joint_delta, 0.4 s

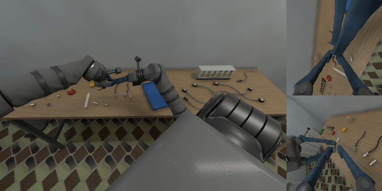R joints 4 25 13 125 -148 85 -8, 552 -272 199, 76 48 -44, 20 -81 -55, 22. L joints 93 -5 -101 77 -127 61 127, 584 -245 187, 41 -42 -81, -65 49 -58, 13. Camera 78 -53 644, 49 -44 -75, -67 -74 0

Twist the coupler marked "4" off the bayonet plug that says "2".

R509490491491486501501500 L500500500500500500500487
